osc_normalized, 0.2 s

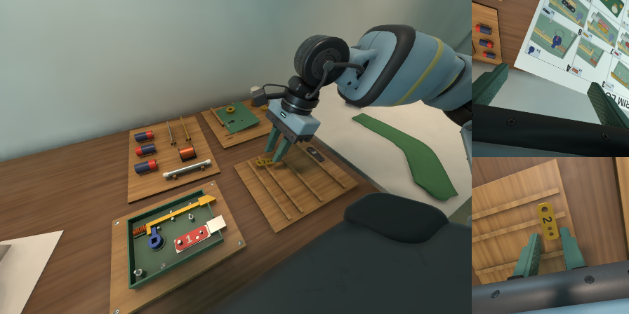R 435 -249 47, 0 24 -97, 100 -7 -2, 28. L 397 300 317, 42 0 -91, 0 100 0, 110. Base. Head -27 48. Camera 229 -36 336, 60 -31 -74, -45 -89 0

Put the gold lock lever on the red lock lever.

[0.000, -0.005, -0.013, -0.004, -0.004, -0.012, 0.49, 0.000, 0.000, 0.000, 0.000, 0.000, 0.000, -1.00, 0.000, 0.000, 0.000, 0.000, 0.000]
